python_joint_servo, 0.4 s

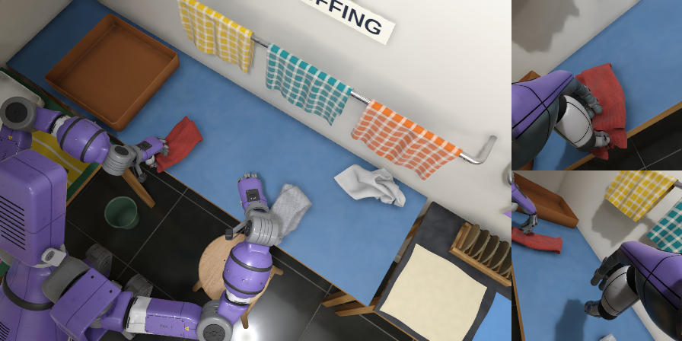R joints 110 67 -38 86 105 -77 -27, 585 -328 962, 20 19 -96, 68 68 28, 26, tips 15 26 125, 21 67 125, 4 68 125, -12 68 121. L joints 148 26 -107 114 62 -76 95, 554 13 822, 5 0 -100, -100 0 -5, 33, tips 15 -23 124, 21 -71 126, 4 -71 125, -13 -68 122. Torso joints 219. Base. Camera 290 -553 2126, 30 19 -93, 57 -82 1
right.servo_j([1.928, 1.165, -0.663, 1.503, 1.828, -1.349, -0.474])
right.gripper.move(0.026)
right.move_thumb(0.015, 0.026, 0.125)
right.move_index(0.021, 0.067, 0.125)
right.move_middle(0.004, 0.068, 0.125)
right.move_ring(-0.012, 0.068, 0.121)
left.servo_j([2.588, 0.452, -1.865, 1.997, 1.079, -1.320, 1.659])
left.gripper.move(0.033)
left.move_thumb(0.015, -0.023, 0.124)
left.move_index(0.021, -0.071, 0.126)
left.move_middle(0.004, -0.071, 0.125)
left.move_ring(-0.013, -0.068, 0.122)
torso.move(0.219)
base.move(0.000, 0.000, 0.000)

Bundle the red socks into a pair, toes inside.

left.servo_j([2.587, 0.455, -1.863, 2.021, 1.075, -1.332, 1.678])
left.gripper.move(0.037)
left.move_thumb(0.015, -0.020, 0.124)
left.move_index(0.021, -0.073, 0.125)
left.move_middle(0.004, -0.073, 0.125)
left.move_ring(-0.012, -0.073, 0.121)
